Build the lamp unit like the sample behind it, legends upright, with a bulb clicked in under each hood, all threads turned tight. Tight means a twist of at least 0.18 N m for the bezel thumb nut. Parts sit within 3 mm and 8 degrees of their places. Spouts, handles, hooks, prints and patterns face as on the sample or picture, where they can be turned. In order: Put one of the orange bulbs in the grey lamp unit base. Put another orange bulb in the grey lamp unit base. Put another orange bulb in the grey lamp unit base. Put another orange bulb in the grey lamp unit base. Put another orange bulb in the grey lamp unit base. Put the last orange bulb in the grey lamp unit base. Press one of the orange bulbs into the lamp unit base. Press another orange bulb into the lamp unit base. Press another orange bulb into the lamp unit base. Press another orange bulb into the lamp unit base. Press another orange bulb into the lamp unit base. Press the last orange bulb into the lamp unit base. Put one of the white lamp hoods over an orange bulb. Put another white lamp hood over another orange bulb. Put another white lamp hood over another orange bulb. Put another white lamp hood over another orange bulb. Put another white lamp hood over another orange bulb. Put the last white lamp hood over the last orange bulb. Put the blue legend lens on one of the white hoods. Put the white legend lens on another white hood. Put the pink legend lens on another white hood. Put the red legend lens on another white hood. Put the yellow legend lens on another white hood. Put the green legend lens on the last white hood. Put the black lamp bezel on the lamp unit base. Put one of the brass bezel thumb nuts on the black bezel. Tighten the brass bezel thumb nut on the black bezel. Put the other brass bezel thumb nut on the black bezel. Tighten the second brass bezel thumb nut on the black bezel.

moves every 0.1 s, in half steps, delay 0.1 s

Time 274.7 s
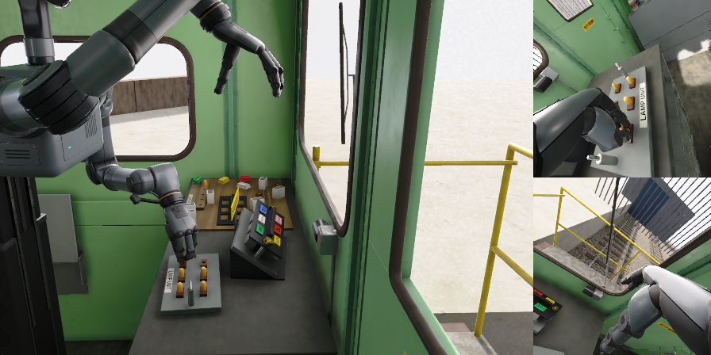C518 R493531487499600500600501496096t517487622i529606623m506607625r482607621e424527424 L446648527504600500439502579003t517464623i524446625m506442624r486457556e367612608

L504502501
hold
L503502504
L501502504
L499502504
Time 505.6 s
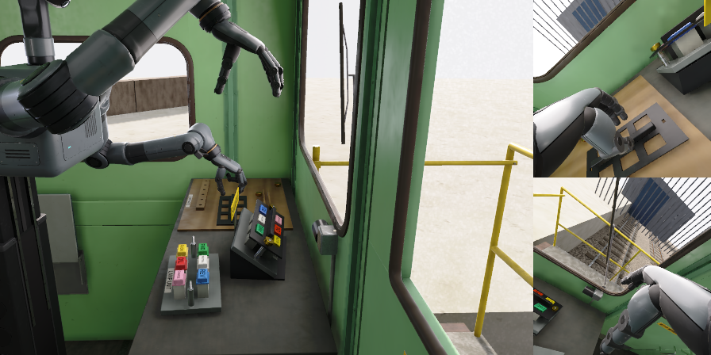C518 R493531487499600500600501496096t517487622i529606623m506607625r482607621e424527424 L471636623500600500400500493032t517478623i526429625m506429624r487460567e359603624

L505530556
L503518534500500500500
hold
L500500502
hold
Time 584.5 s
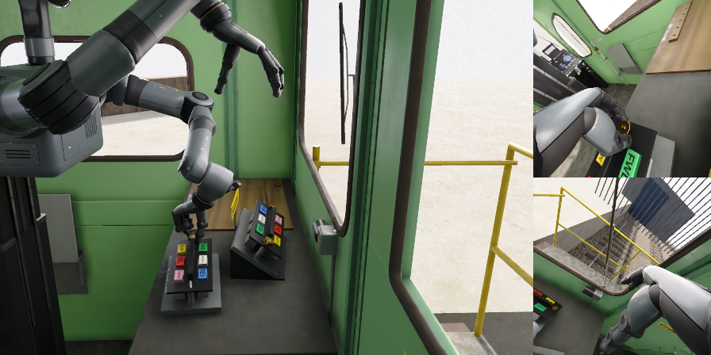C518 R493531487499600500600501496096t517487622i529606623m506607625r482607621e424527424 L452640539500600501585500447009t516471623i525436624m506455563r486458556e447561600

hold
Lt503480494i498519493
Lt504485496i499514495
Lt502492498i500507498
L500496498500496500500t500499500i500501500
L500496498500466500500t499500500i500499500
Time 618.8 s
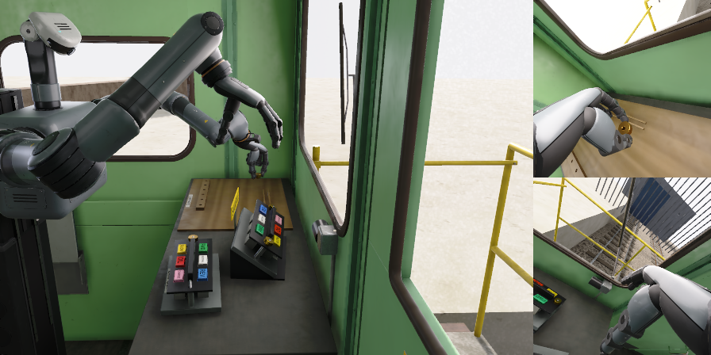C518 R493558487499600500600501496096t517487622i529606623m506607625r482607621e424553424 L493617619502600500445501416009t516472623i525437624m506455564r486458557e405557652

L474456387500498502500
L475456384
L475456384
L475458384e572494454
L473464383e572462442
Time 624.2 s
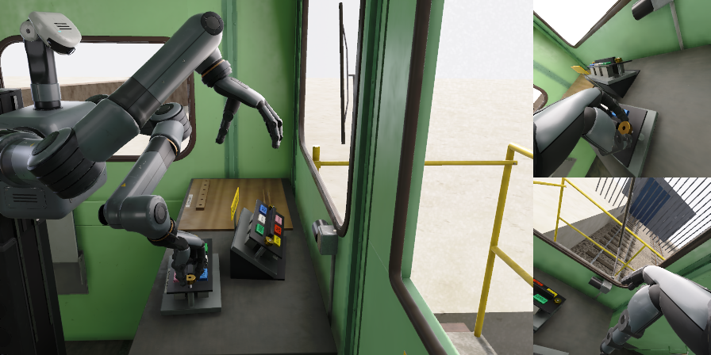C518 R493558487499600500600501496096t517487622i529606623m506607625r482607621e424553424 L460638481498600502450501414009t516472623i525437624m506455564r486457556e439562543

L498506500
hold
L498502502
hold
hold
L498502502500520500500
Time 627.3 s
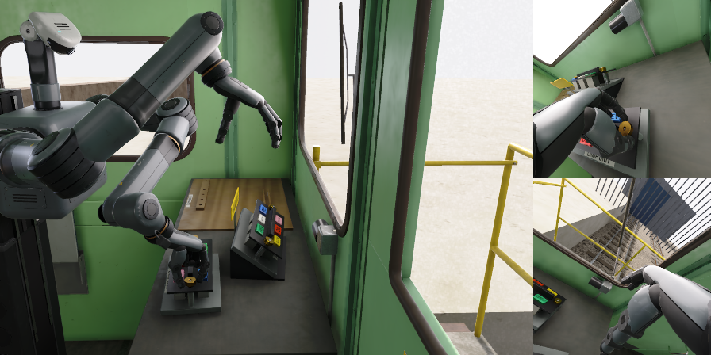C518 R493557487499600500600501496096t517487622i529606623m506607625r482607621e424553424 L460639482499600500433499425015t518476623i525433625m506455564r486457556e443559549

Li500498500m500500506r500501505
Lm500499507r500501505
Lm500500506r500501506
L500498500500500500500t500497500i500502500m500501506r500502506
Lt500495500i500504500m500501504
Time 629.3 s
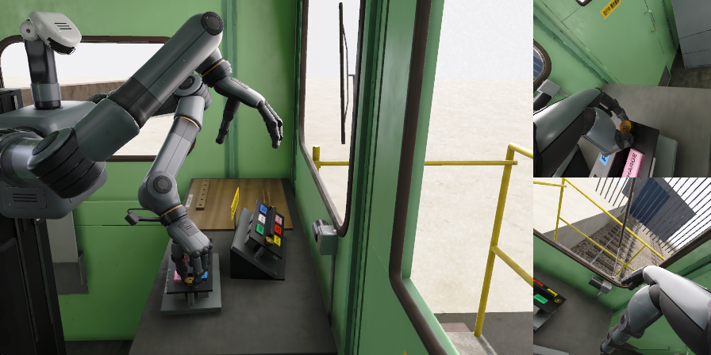C518 R493558487499600500600501496096t517487622i529606623m506607625r482607621e424553424 L460639482500600500416500554009t518472623i525436624m506456565r487459557e449546575

Lt501486497i499513496r500498499
Lt502479494i498519493
Lt501489497i499510497r500500501
Lt500501500i500499500m500501501r500501501
L502500500500476500500t501502500
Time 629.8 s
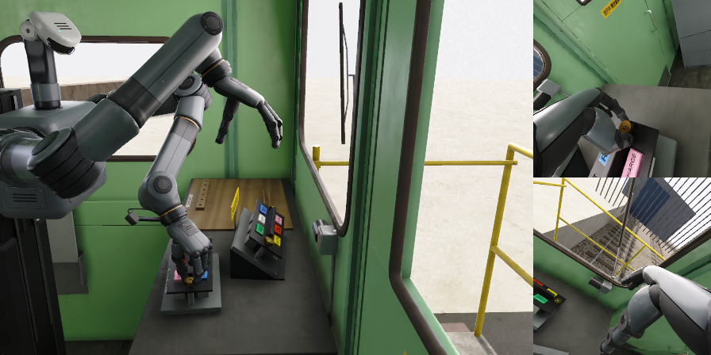C518 R493557487499600500600501496096t517487622i529606623m506607625r482607621e424553424 L460639482500600500416500554009t517471623i525436624m506455564r486458557e449546575

L500500500500432500500t501502500i500498500r500501500e494512452
L498500500500402500500t500502500i500498500
L496500499502392498500t501502500i500497500e483526418
L496500499502392498500i500498500
L496498499502392498500i500499500
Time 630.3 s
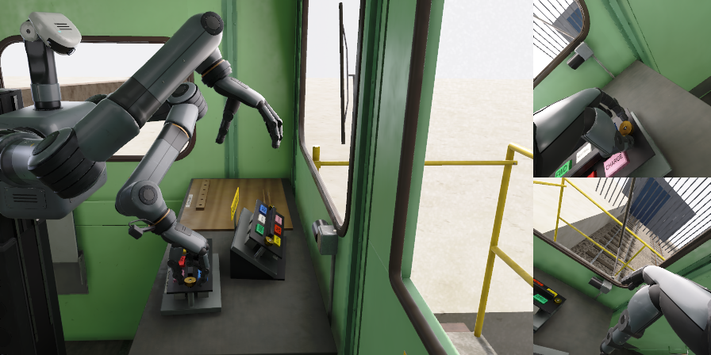C518 R493558487499600500600501496096t517487622i529606623m506607625r482607621e424553424 L460639482500600500403500476015t518476624i525432624m506456564r487459557e446553558

L496498499502392500500e472544426
L496498499502392500500
L494500499502414500500
L496502499502458500500t499500500m500500504r500501503
L498500500t499501500i500499500m500500506r500501505
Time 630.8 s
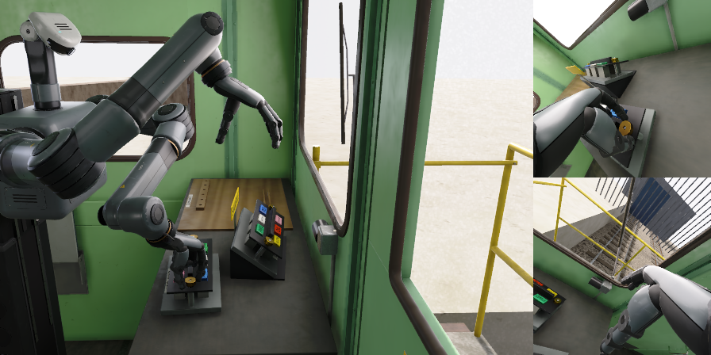C518 R493558486499600500600501496096t517487622i529606623m506607625r482607621e424553424 L459639482499600500448500415015t518476624i525432624m506456565r487459557e441562545

Lm500500506r500501506
Lm500500506r500500506
Lt499495500i499503500m500500505r500500505
hold
L502500500498512500500
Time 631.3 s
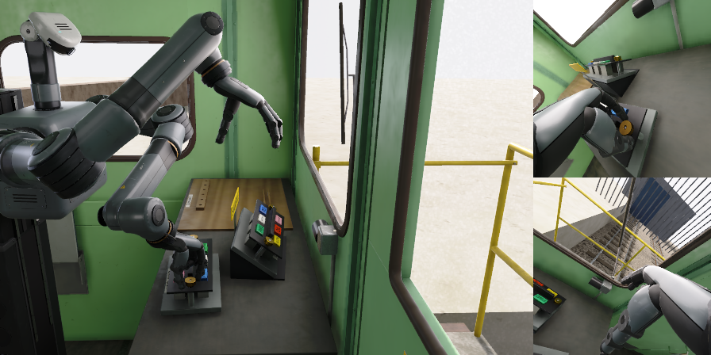C518 R493558487499600500600501496096t517487622i529606623m506607625r482607621e424553424 L459639482500600501449500414012t517474624i525433625m506456574r487460566e440562545

L502500502498530500500t501496499i500503499
L503500504500554500500t502482494i499517494m500500498r500500498e514472526
L503500504500576500500t504468487i498530487m500500497r500500497
L505498503500590500500t505460480i497536480
L505498503500596500500t506460480m500500497r500500497e522456561
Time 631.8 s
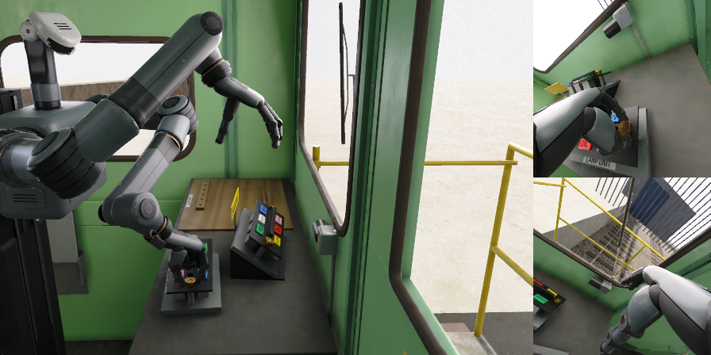C518 R493558486499600500600501496096t517487622i529606623m506607625r482607621e424553424 L460639481500600500412500453007t514470623i525437624m506456572r487460564e445556553

L505498503500596500500t508462482i497534482m500500497r500500497
L505498503498596500500t510467485i497530485m500500497
L505498505498596500500t511472489i498525489m500500497r500500497e516472576
L505498505500596500500t511479493i498518493m500500497
L505498503500576500500t510485496i499512496m500500497r500500497
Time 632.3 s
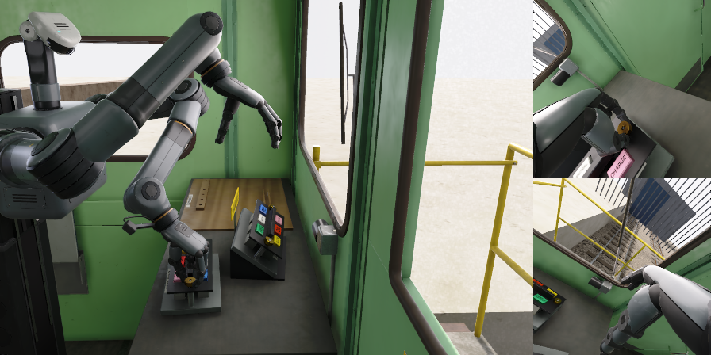C518 R493557487500600500600500496096t517487622i529606623m506607625r482607621e424553424 L460639481500600500405500531006t513470622i525437624m506456568r487460560e449549567

L504498501500538502500t507489497i499509497m500500497r500499497
Lt504492498i499506498m500500497
L502500500t501494499i499506499m500499498r500499499
Lt501489497i499509497r500498499
Lt501494499i500505499r500499500
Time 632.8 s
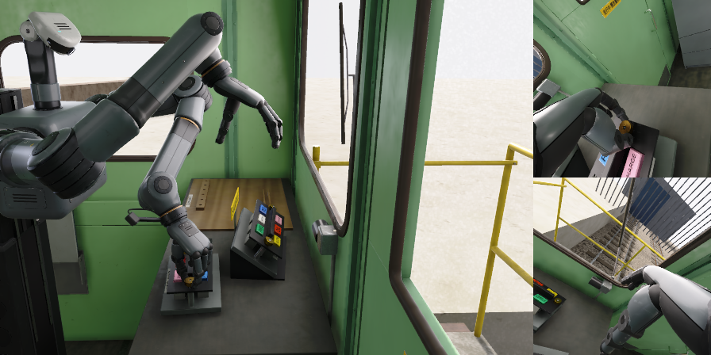C518 R493557487499600500600501496096t517487622i529606623m506607625r482607621e424553424 L460639482500600500416500554009t517472623i525436624m506455564r487458557e450547575

Lt501499500i500500499m500501501r500501500
L500500502500476500500t501501500i500499500m500501501e497500482
L500500502500434500500t500501500i500498500
L498500500500402498500t500502499i500498500e488518427
L496500499500392498500i500497500
L493498497500390498500t501501499i500498500e478532416
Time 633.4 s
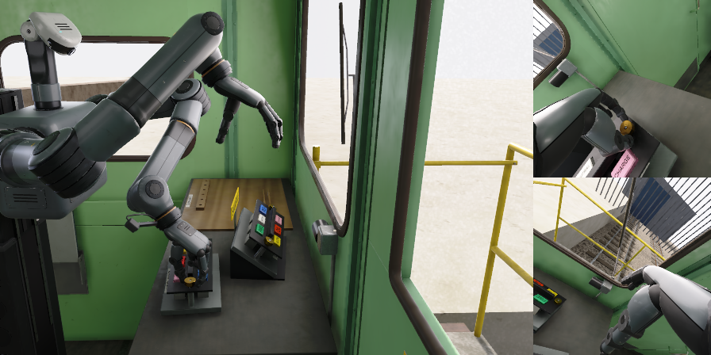C518 R493557487499600500600501496096t517487622i529606623m506607625r482607621e424553424 L460639482500600500400500506014t517475623i525433624m506456565r487459557e448551563

L496498499502392500500t501500500i500499500
L496498501502392500500
L496500501502390500500i500501500
L496500499502414500500
L496500499502458500500
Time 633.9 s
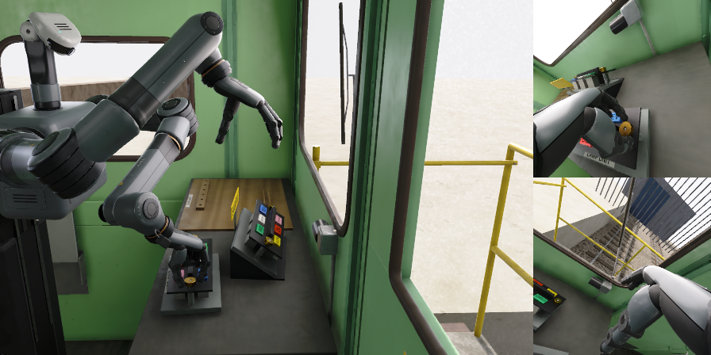C518 R493557487499600500600501496096t517487622i529606623m506607625r482607621e424553424 L460639482500600499434499425015t517476623i525432624m506456565r487459557e442560548

Lt500501500i500499500m500500503r500500503
Lm500500506r500501505
Lt499501500i500498500m500501507r500501506
Lt499496501i500503501m500500508r500500507
Li500503501
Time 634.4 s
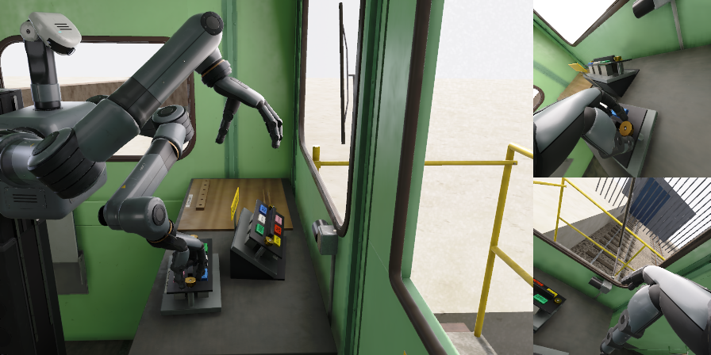C518 R493557487499600500600501496096t517487622i529606623m506607625r482607621e424553424 L459639482500600500449500414016t517477623i526431624m506457571r487460562e441563545

L500500500500512500500t500496500m500499503e503490506
L500500502500530500500t501495499i500504499m500499500
L503500504500554500500t501486496i499512496m500500497r500500498
L503500504498576500500t502483495i499516494r500500497e521464543
L505500503498590500500t502478493i499519493m500500497
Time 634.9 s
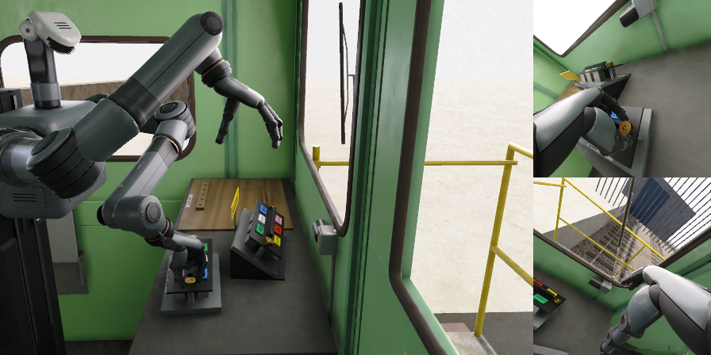C518 R493558486499600500600500496096t517487622i529606623m506607625r482607621e424553424 L459639482500600500431500427010t517473624i525436625m506456574r487460566e442560548

L505500503500596500500t503476492i498522491m500500497r500500497
L505500503500598500500t504475491i498522490m500500497r500500497e521462568
L504500501500596500500i498521491m500500497
L504500501500596502500t505478492i499519492m500500497r500500497e513468571
L504500501500596502500t505480493i498517493m500500497
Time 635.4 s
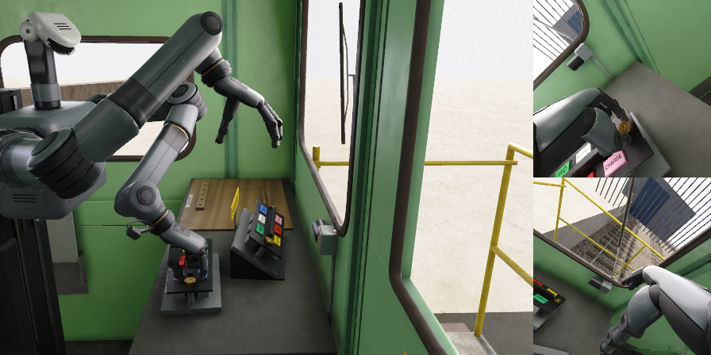C518 R493557487500600500600500496096t517487622i529606623m506607625r482607621e424553424 L460639481500600500401500514007t515471623i525437624m506456569r487460561e449549567

L504498501498576500500t505482494i498516494m500500497r500499497
L502498502498538500500t505482495i499516494m500500497
Lt504483495i499516494r500499498
Lm500499498r500499499
hold
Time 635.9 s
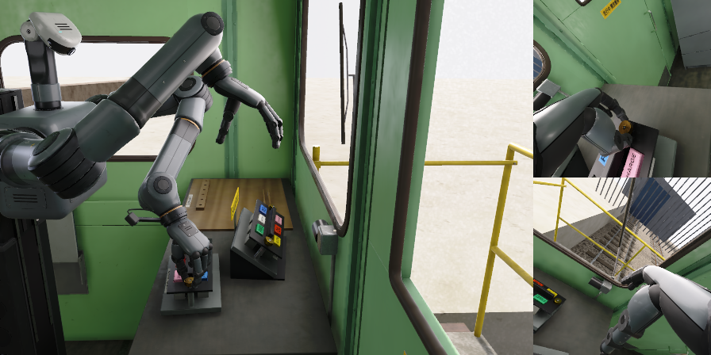C518 R493558487499600500600501496096t517487622i529606623m506607625r482607621e424553424 L460639482500600500416500555008t516471623i525436624m506456565r487459558e450547575

Lt502491498i500508498
L502500502t501500500i500501500m500501501r500501501
L500500502500474500500t500501500i500499500e497498482
L500500502500432500500t500501500i500498500
L498500500500404500500t499502500i500498500e488516427
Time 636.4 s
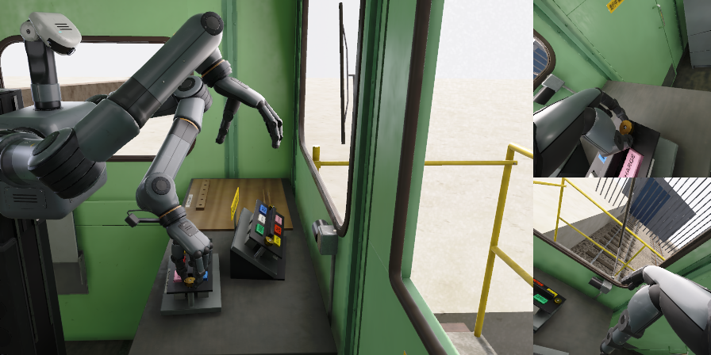C518 R493557487499600500600501496096t517487622i529606623m506607625r482607621e424553424 L461639482500600500406500534011t516474623i525435624m506456565r487459558e449548571

L496498499500394500500t500502500i500497500
L496498499502392498500i500498500
L494500499502390498500i500499500e475540419
L494500499502390500500i500501500
L496498499502392500500
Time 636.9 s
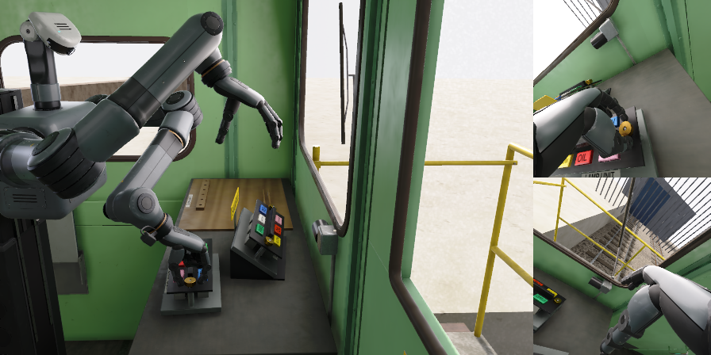C518 R493557487499600500600501496096t517487622i529606623m506607625r482607621e424553424 L460639482500600499420500440015t516476623i525432624m506456565r487459558e444557551

L496500499502416500500
L496500501502458500500
Lt501501500i500499500m500500503r500500503
Li500498500m500500506r500501505
L500500500m500500506r500501506
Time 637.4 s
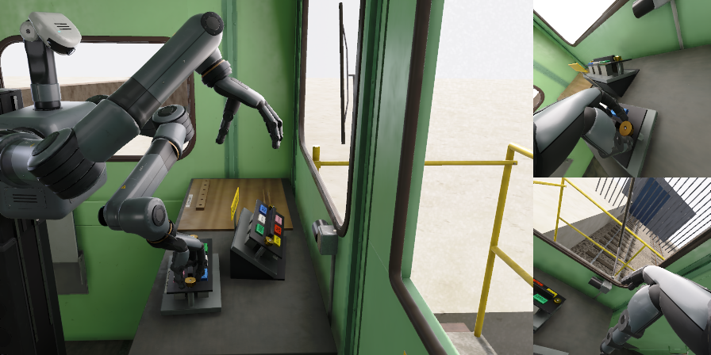C518 R493557487499600500600501496096t517487622i529606623m506607625r482607621e424553424 L459639482500600500449500414015t516476623i525433624m506457567r487459560e441563545

Lt501496500i500503500m500500507r500500506
Lt500495500
L500500500500512500500
L500500502500530500500t500496499i500503499r500500501
L502500502498552500500t502481494i499517494m500500498r500500498e515470528
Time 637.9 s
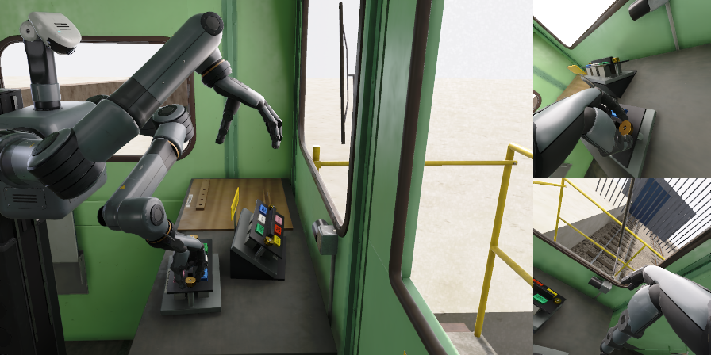C518 R493558486499600500600501496096t517487622i529606623m506607625r482607621e424553424 L459639482500600500440500420011t517473623i525435624m506457574r487459566e442562546

L505500503498576500500t504466486i497531485m500500497r500500497
L505498503500590500500t506459480i497538478
L505498503500596500500i497536479m500500497r500500497
L503498504500596500500t508462482i497534481m500500497r500500497e521462569
L503498504500596500500t510467486i498529485m500500497
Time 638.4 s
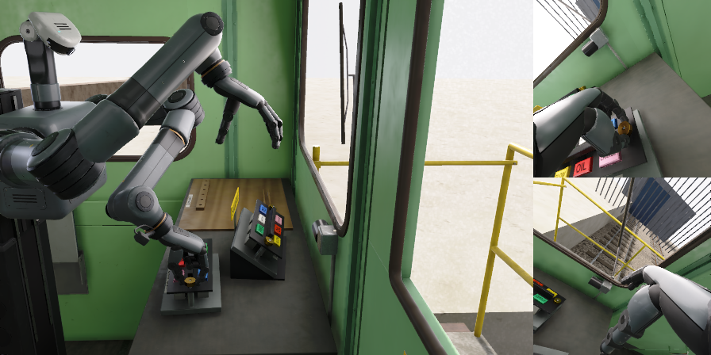C518 R493558486499600500600501496096t517487622i529606623m506607625r482607621e424553424 L460639481500600500402500479006t512470622i525438623m506457571r487459563e446554557

L503498504500596502500t510473490i498524489m500500497r500500497e513468571
L505498503500596502500t510480494i498518493m500500497
L503498504498576500500t509486497i499512496m500500497r500499497
L503500504498536500500t507489498i499509497m500500497
Lt504492498i499507498r500499498
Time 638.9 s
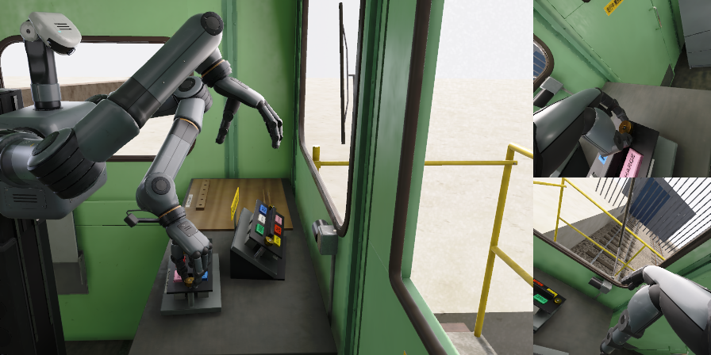C518 R493558487499600500600501496096t517487622i529606623m506607625r482607621e424553424 L460639482501600500415501553008t517471623i525436624m506456566r487459558e450548574

L500500500500500502500t501494499i499506499m500499498r500499498
Lt501491498i499509497r500499499
Lt502485496i499515495
Lt501492498i499508498
Lt501500500i500499500m500501501r500501500
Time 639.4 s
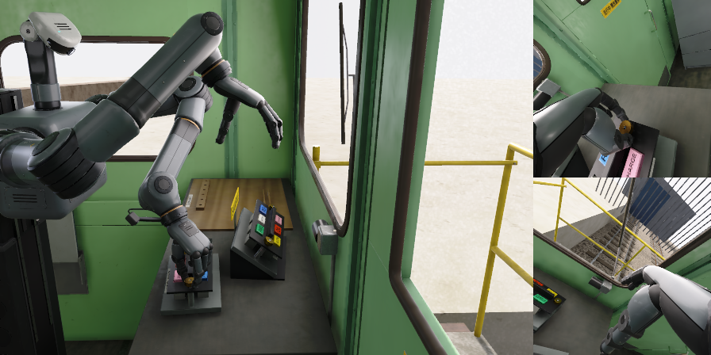C518 R493558487499600500600501496096t517487622i529606623m506607625r482607621e424553424 L460639482500600500416500554009t517472623i525436624m506456564r486457557e450548575

L500500502500476500500t500501500i500498500e497498480
L500500502500432500500t500502500i500498500
L498500500500402498500t500502500i500498500e488518425
L496500499502394498500t500503500i500497500
L495498497502392498500t501502500i500498500
